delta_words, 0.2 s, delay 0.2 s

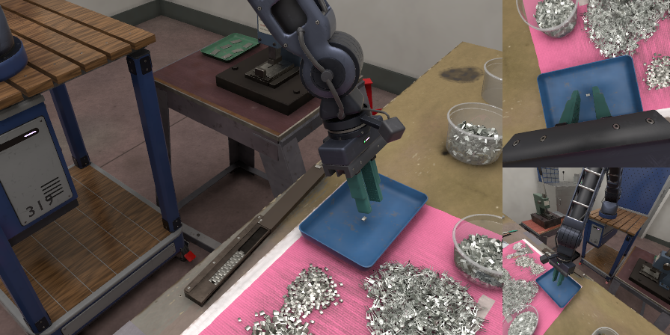R 166 515 549, 29 92 -25, -65 0 -76, 24. Camera 1309, -2 63 78, 100 4 0

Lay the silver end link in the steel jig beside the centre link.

R down 10 cw 1
